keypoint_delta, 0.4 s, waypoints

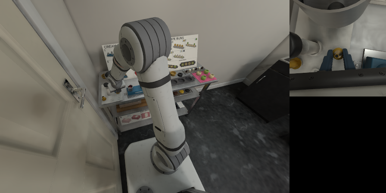R -217 557 525, -22 90 38, 87 1 50, 23. Camera 593, 0 77 64, 100 0 0

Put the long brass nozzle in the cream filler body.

R499493500512501507493500495
